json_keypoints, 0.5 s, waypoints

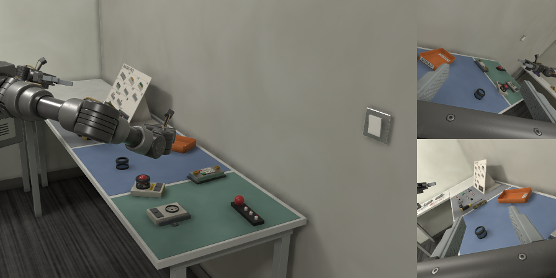R 488 -461 270, 66 74 -12, 72 -67 -19, 67. L 570 196 317, 38 -92 -7, -86 -38 35, 110. Base. Camera -679 -1577 826, 75 56 -35, 61 -79 3
{"right": {"points": [408.3, -549.5, 284.4, 456.7, -431.5, 278.4, 519.1, -490.1, 262.3]}, "left": {"points": [524.6, 306.5, 324.9, 514.5, 171.2, 339.3, 625.8, 220.4, 293.8]}, "base": [0.0, 0.0, 0.000]}

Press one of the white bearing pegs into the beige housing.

{"right": {"points": [402.4, -626.9, 249.2, 507.7, -573.2, 217.4, 516.8, -619.1, 206.6]}, "left": {"points": [524.6, 306.4, 324.8, 514.5, 171.1, 339.2, 625.9, 220.4, 293.7]}}
